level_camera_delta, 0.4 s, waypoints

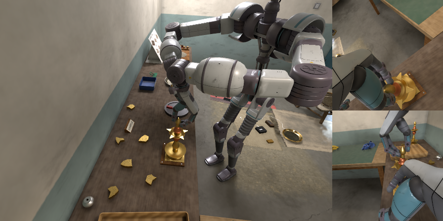R 157 616 868, 56 81 -18, -31 1 -95, 29, tips 21 24 153, 22 92 155, 9 54 93. L 86 579 669, -37 93 8, -91 -37 17, 21, tips 22 -34 153, 34 -75 155, 9 -75 155. Base. Camera 839, 2 61 79, 100 -4 0

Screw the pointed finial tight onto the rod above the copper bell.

R500501500500500500499t500500500i500500500m500500500 L500501500500498500503t500501500i500498500m500499500 B500500500
